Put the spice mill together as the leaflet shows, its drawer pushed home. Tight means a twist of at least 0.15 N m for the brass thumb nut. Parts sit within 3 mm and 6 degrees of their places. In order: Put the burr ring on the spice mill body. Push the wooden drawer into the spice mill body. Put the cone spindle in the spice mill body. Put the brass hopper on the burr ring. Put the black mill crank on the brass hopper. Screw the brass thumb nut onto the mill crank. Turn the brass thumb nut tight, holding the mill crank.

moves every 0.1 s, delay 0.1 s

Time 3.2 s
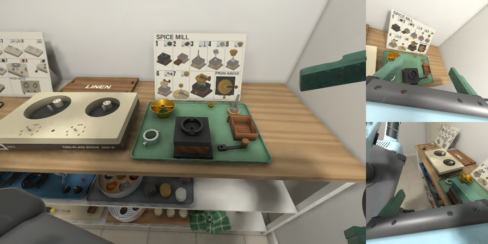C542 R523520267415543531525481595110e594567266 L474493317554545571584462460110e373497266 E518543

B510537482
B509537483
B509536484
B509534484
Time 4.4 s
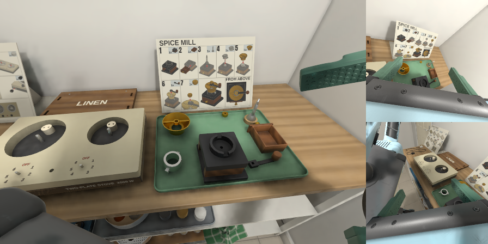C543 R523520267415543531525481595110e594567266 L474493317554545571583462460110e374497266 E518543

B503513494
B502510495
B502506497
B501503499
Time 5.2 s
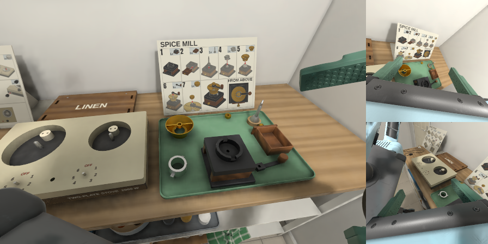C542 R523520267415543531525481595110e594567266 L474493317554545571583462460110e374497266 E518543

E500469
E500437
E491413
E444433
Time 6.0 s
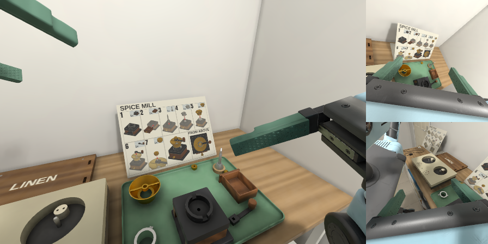C525 R511526270410543505497481598110e580574289 L450500303531545584591462486110e368504226 E501526

E495573
hold
hold
hold
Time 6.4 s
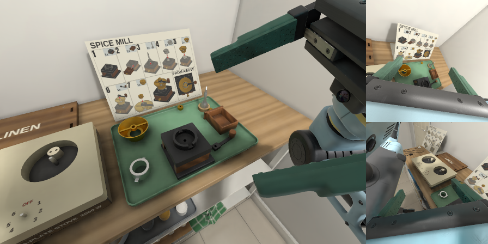C545 R509519273410543500491481598110e576566296 L446492303527545585592462491110e368496221 E498545

hold
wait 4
L499500500
L496500501
L492500501500499500500
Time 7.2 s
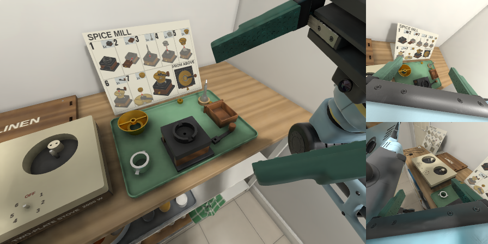C546 R509519273410543500491481598110e576566297 L446492303527545585592462491110e368496222 E498546

L489500501e497504494
L486500502500498500500e497504492
L483501502500498500500e495507492
L481502502500498500500e494509491
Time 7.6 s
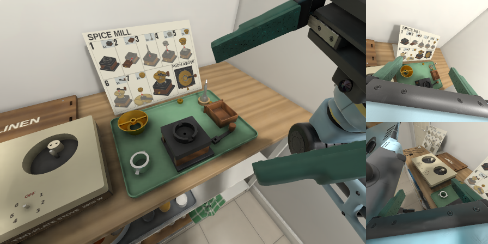C546 R509519273410543500491481598110e576566296 L441492304525545586592462493110e367498219 E498546

L478502502500498500500e493511491
L476503502500498500500e493512491
L474504502500498500500e492514490
L473506502500498499500e492516490
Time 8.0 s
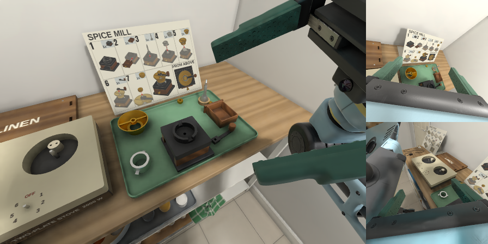C546 R509519273410543500491481598110e576566296 L432493305523544587592462495110e364503216 E498546

L473508502499499499500e492518491
L473510502499500499500e492520492
L473512503499500499500e491522494
L475513504499501499500e492522496
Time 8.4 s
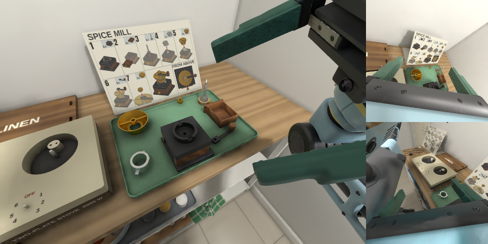C546 R509518273410543500491481598110e576566296 L420496306522545587592460497110e360511212 E498546

L478516504499502499500e492524497
L481518505499504498500e493525500
L484519506498505498500e493526504
L488521507498506499500e494526507
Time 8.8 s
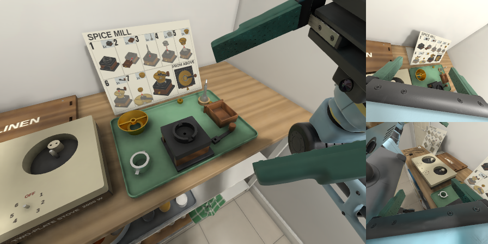C546 R509518273410543500491481598110e576566297 L410503308527545585591458494110e356522211 E498546

L493522509499507499500e495525507
L499522510499508500500e496523510
L504522511499509500500e498522514
L509523512500511501500e499522516
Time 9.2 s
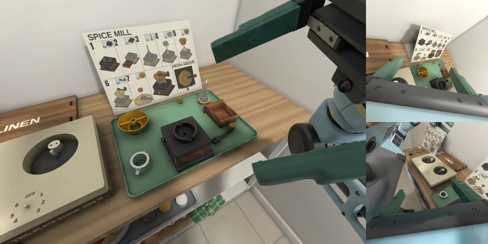C546 R509519273410543500491481598110e576566296 L406513312536546581589457485110e354533215 E498546

Re500500500 L514522512500512501500e500520519
L518520512500513502500e500518524
L526521513501516503500e502517527
L530520514501516504500e503514528
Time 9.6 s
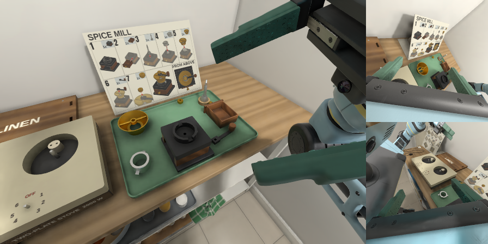C546 R509519273410543500491481598110e576566297 L411522317549547573586458470110e354542223 E498546

L530518512501515504500e505510528
L532515509502515505500e506505527
L534514508502515506500e506502526
L534513506502515506500e508499527
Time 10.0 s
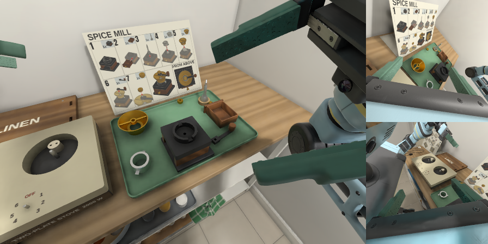C546 R509519273410543500491481598110e576566296 L425530322562550561579465449110e357547235 E498546

L534512505503514507500e508497525
L533512504503514507500e508496523
L531512502503514507500e509492522
L529510501503513508500e509492521
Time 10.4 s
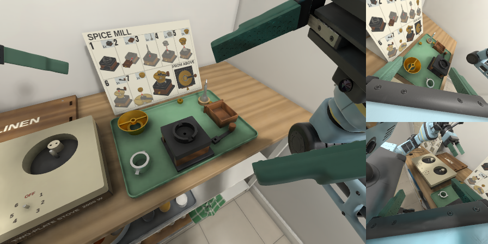C546 R509518273410543500491481598110e576566296 L440535324568554549569475432110e360545247 E498546

L527510500503512508500e510492521
L525510499503511508500e509488517
L522508499503510508500e509489516
L519508498502509507500e508488513
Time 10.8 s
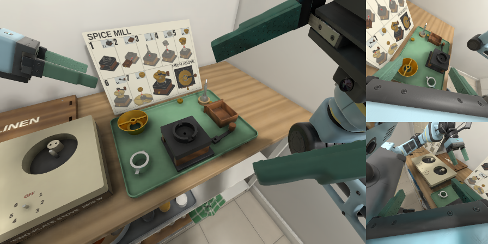C546 R509518273410543500491481598110e576566296 L452540324570561538557486419110e365541255 E498546

L517509498502508506500e508490512
L514506499502507506500e507489510
L511507499502506506500e507490509
L509505499502505505500e505492507
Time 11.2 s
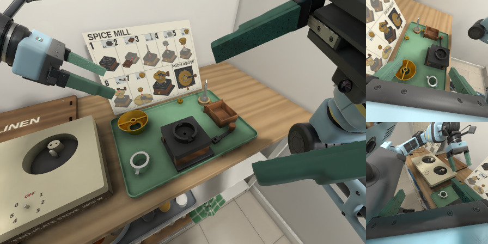C546 R509519273410543500491481598110e576566296 L460544324567567532547494412110e368537261 E498546

L507505498501505504500e504495506
L505503499501504503500e503496505
L504502500e502497503
Le501498502
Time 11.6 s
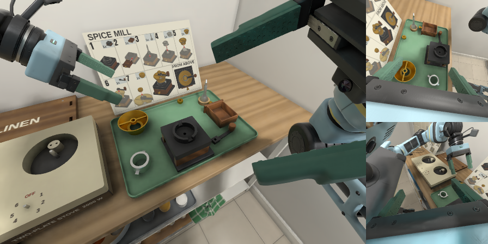C546 R509519273410543500491481598110e576566296 L463545323565570529540500409110e370534263 E498546

hold
L500500499500500500500
hold
hold
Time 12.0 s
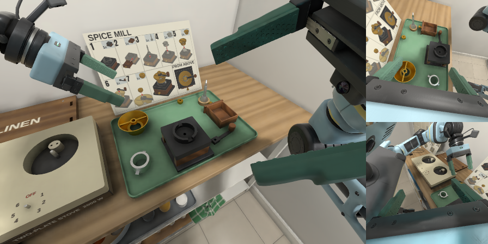C546 R509519274410543500491481598110e576567296 L464546323565571528540500408110e370534264 E498546

L500504497500500501470
L500511493499500503500
L501521487498501505500
L501529481497501507500
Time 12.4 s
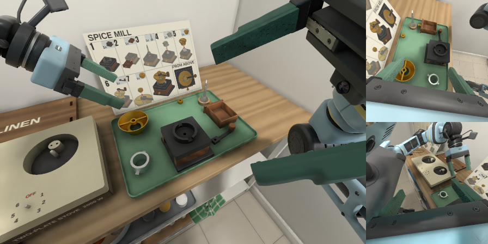C546 R509519274410543500491481598110e576567296 L464549322563572528540500408096e370534263 E498546

L501536476496500508500
L502539474496500509500e497503497
L502541476496501509500e500503500
L503541479496501509500
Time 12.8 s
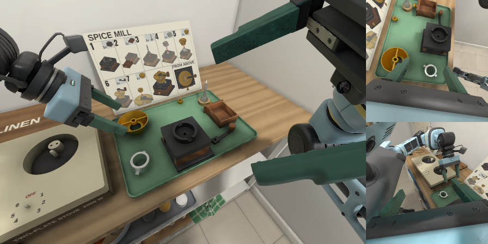C546 R509519273410543500491481598110e576566296 L465563312555580524540500408080e369536262 E498546

L504539483496501508500
L504534488497500506500
L504523494498500504500
L503513497
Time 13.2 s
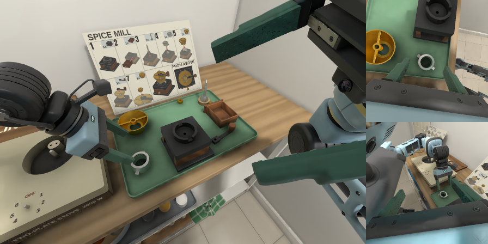C546 R509519273410543500491481598110e576566296 L466580304545587519539500408080e370539264 E498546

L501506499500500501500
hold
hold
hold
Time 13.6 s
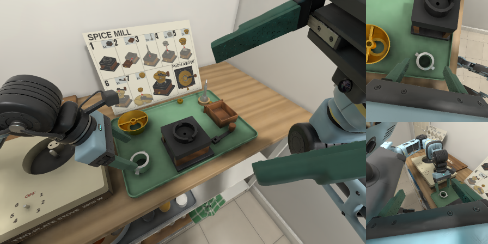C546 R509519273410543500491481598110e576566297 L467584304543588518539500408080e371540266 E498546

L502505502
L503510503
L505517504
L507521505499499500500e506506508
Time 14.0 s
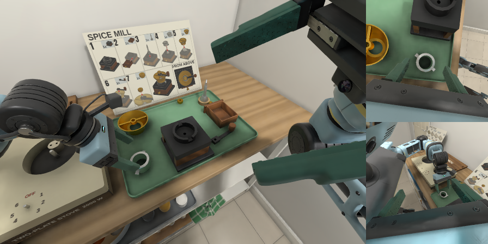C546 R509519273410543500491481598110e576566296 L468587305543588518539500408080e372541266 E498546

L507520504
L505516502
L503512501
L502507501
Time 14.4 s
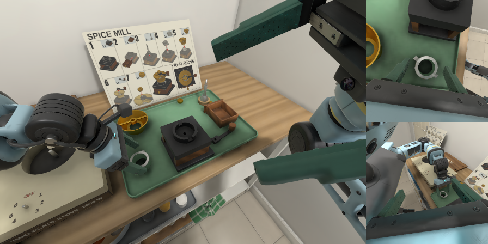C546 R509518273410543500491481598110e576566297 L470595306543589518539499408080e374544269 E498546

L501503501
hold
hold
L500500500500500500460
L500500500500500500460
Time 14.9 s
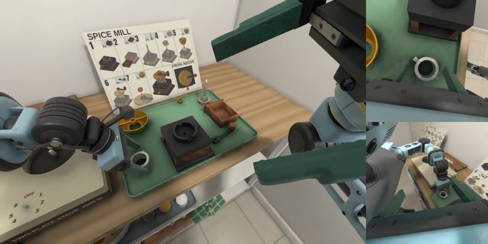C546 R509518273410543500491481598110e576566297 L471596306543588518539500408080e375545270 E498546

L500500500500500500460
L500500500500500500460
L500500500500500500490
L500500500501500500490
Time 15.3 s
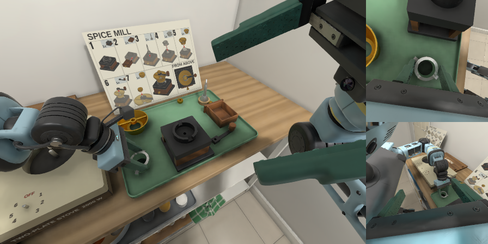C546 R509518273410543500491481598110e576566297 L471596306543588518539499408055e375545270 E498546

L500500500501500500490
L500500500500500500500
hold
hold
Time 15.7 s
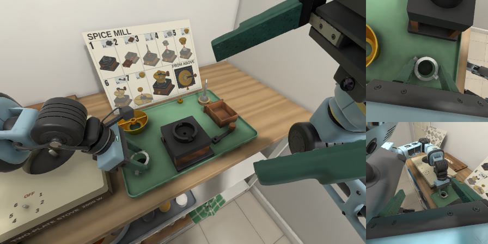C546 R509518273410543500491481598110e576566297 L471596306543588518539500408055e375545270 E498546

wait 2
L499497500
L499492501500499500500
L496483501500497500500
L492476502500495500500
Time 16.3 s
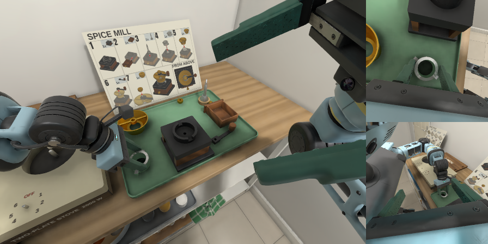C546 R509518273410543500491481598110e576566296 L470595306543588518540500408055e375544269 E498546

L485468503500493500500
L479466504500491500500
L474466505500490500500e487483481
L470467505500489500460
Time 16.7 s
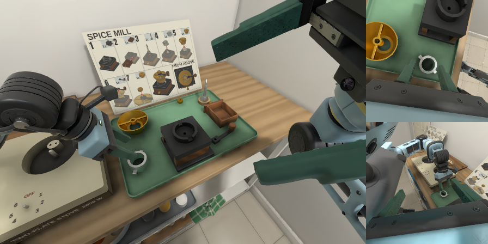C546 R509518273410543500491481598110e576566297 L464582307541588523549500413045e371539265 E498546

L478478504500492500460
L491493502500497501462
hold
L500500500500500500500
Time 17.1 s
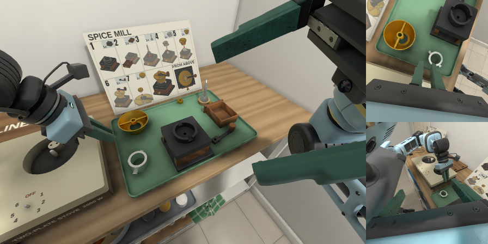C546 R509519273410543500491481598110e576566297 L455573309538588527559500419010e367536259 E498546

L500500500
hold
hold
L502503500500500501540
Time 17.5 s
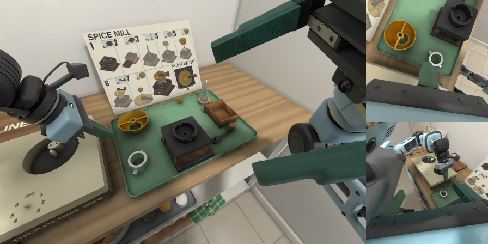C546 R509519273410543500491481598110e576566297 L455573309538588527559500419000e367536259 E498546

L504506498499499501540
L508511497498499502540
L511515496497499503540
L514517496497498504540
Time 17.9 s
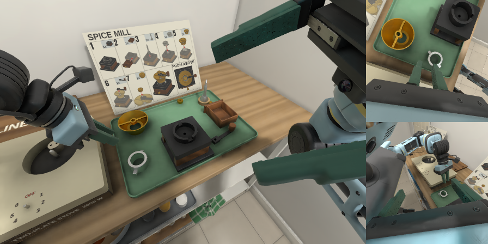C546 R509519273410543500491481598110e576566297 L457575309536589526559500420031e368536261 E498546

L514518496497498504535
L514519495497498504500
L513519496498499504500
L511519497498499503500
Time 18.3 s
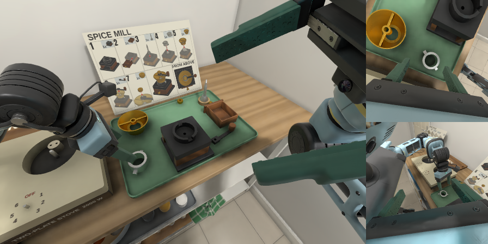C546 R509519273410543500491481598110e576566296 L463583307530593523562500421080e374537269 E498546

L509520499
L506519501e506505506
L504517501
L503514502500500501500
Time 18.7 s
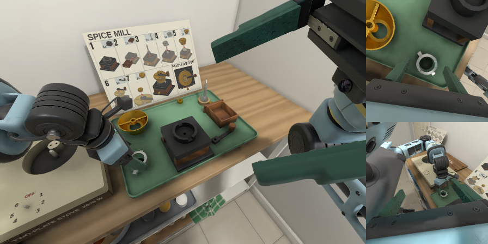C546 R509519273410543500491481598110e576566296 L467592306527594521563500422080e378540273 E498546

L502512501
L501508501500500500500
L501505501
hold
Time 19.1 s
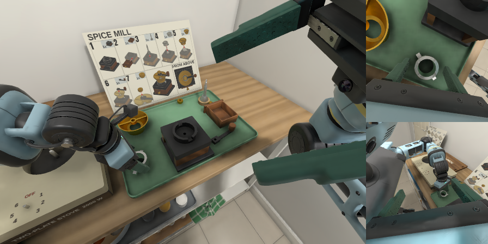C546 R509519273410543500491481598110e576566296 L468597307526594521563500422080e379542275 E498546

hold
L500500500500500500460
L500500500500500500460
L499500500500500500460
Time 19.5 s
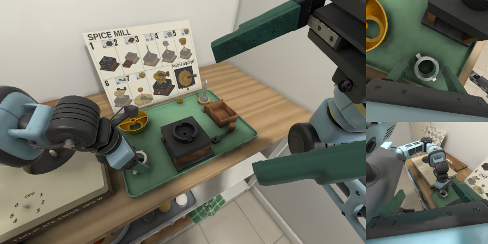C546 R509519273410543500491481598110e576566296 L468598307526594521563500422072e380543275 E498546

L500500500500500500460
L500500500500500500490
L500500500500500500490
L500500500500500500490
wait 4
L499497500
L499492500
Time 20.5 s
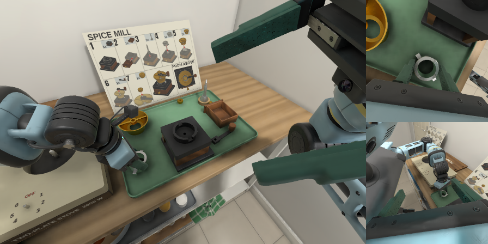C546 R509519273410543500491481598110e576566296 L468598307526594521562500422056e380543275 E498546

L496482501500498500500
L492474501500497500500
L486467502500496500500
L481463503500495500500
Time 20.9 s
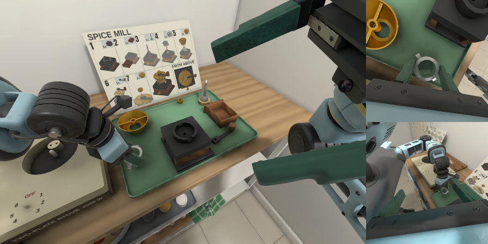C546 R509519273410543500491481598110e576566296 L466589307526594522565500424056e378540273 E498546

L474463504500495500500e485482481
L470464505500495500500
L467466505500494500500
L464469505500494500500
